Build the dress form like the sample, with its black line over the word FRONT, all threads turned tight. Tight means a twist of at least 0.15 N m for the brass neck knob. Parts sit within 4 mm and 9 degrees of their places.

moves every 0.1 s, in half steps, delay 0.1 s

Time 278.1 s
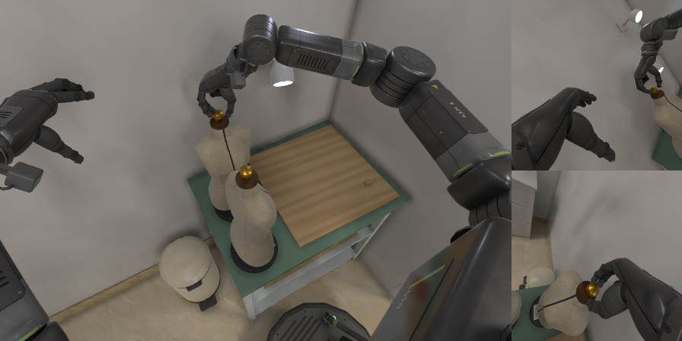C553 R473614386497600503401497514030t514524624i524570625m506569625r490542560l479540555e574584374 L420580339509582557488557419096t515512623i521394624m504394625r487393622l472396602e443602241

Rr500500502l500500501
Rt501500500r500500502l500499502
Rm500501500l500499503
Rr500500502
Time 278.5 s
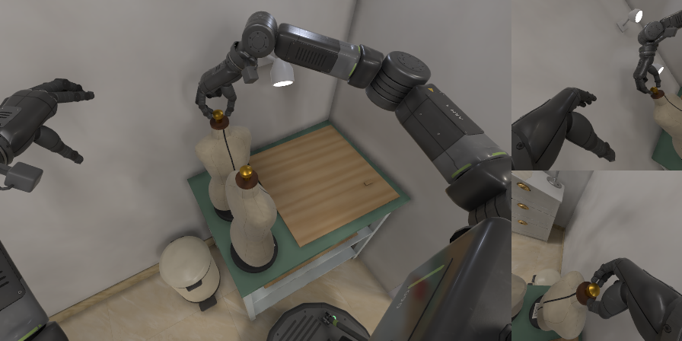C553 R473614386496600502400496500030t514524624i524570625m506569625r490541562l479540557e574586374 L420581339509582557488557419096t515512623i521394624m504394625r487393622l472396602e443602241

Rr500500502
R500498500l500500501
Rr500499501
Rr500499501
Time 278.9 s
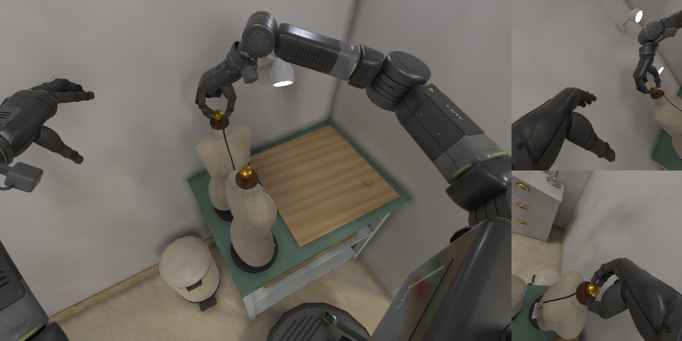C553 R473614386496600502400496500031t515524624i524570625m506570625r490541565l478539559e573586374 L420581339509582557488557419096t515512623i521394624m504394625r487393622l472396602e443602241

Rr500499501
hold
Rt500503500i500496500m500497500r500500501
R502496498500502500500t500504500i500495500m500496500
R500498496500506500500t500504500m500496500
R500498496500508500500t500501500i499499500m500501500
